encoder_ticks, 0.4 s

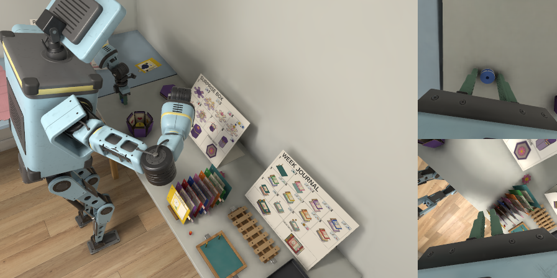R joints 130 71 -107 124 -79 92 -8, 364 -332 312, 0 0 -100, 87 -50 0, 13. L joints 86 53 -111 109 -114 62 65, 376 275 14, 0 0 -100, 2 -100 0, 43. Torso joints 492. Base. Camera -120 -1046 1267, 46 49 -74, 82 -56 13
3524,2852,830,3458,1152,3090,1959,13,3030,2655,789,3291,756,2750,2789,43,492,0,0,2048

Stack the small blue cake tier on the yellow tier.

3524,2852,830,3458,1152,3090,1959,13,3030,2656,789,3292,754,2749,2789,38,492,0,0,2048
